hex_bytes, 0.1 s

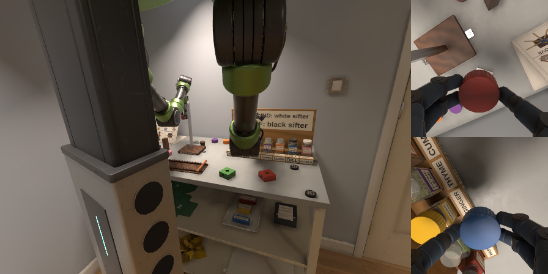R 226 336 988, 1 100 1, -70 1 -71, 40, tips 0 -29 146, 12 28 147, -12 28 147. L -162 259 1288, 2 100 -4, -53 4 85, 40, tips 0 29 145, 12 -28 147, -12 -27 147. Base. Camera 478, -2 31 95, 100 6 0

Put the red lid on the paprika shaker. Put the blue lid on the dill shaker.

8D47387EA8007FD870CCC8008008008008008008008008007257207E5803810843CD4800800800800800800800800800800800800
